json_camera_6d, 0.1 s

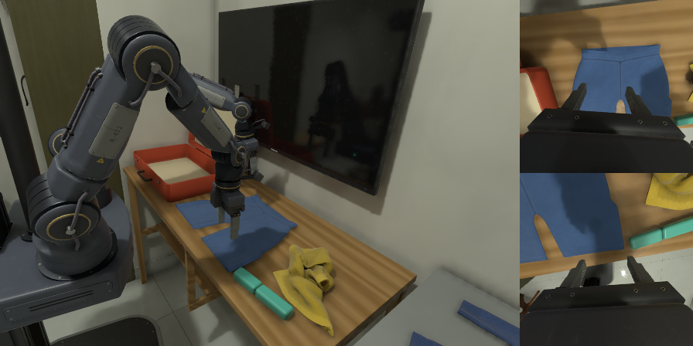R -92 151 804, -6 92 39, 51 36 -78, 77. L -40 -20 1066, 9 89 45, 45 37 -81, 73. Base. Camera 581, 6 -92 -39
{"right": {"position": [-0.092, 0.151, 0.804], "rotation": [0.857, -0.150, 0.493, 0.511, 0.364, -0.778], "gripper": 0.077}, "left": {"position": [-0.040, -0.020, 1.066], "rotation": [0.890, -0.275, 0.363, 0.447, 0.370, -0.814], "gripper": 0.073}, "base": [0.000, 0.000, 0.000]}

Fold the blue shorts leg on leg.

{"right": {"position": [-0.090, 0.164, 0.809], "rotation": [0.853, -0.156, 0.499, 0.519, 0.356, -0.777], "gripper": 0.072}, "left": {"position": [-0.010, 0.003, 1.057], "rotation": [0.885, -0.319, 0.340, 0.447, 0.370, -0.814], "gripper": 0.066}, "base": [0.000, 0.000, 0.000]}
